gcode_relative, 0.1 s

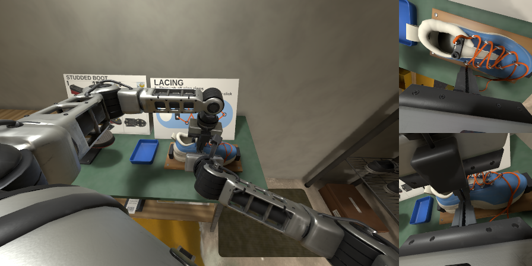R 384 184 118, 66 48 -58, 48 -86 -18, 3. L 411 200 117, -8 15 -99, 47 -86 -17, 4. Base. Head 28 45. Camera 111 39 531, 63 34 -70, 48 -88 0

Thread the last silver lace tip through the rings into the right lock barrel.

T1 G91 G1 X0.0 Y0.0 Z0.0 A0.0 B0.0 C0.0 S0.3
T2 G91 G1 X0.0 Y0.0 Z0.0 A0.0 B0.0 C0.0 S0.0
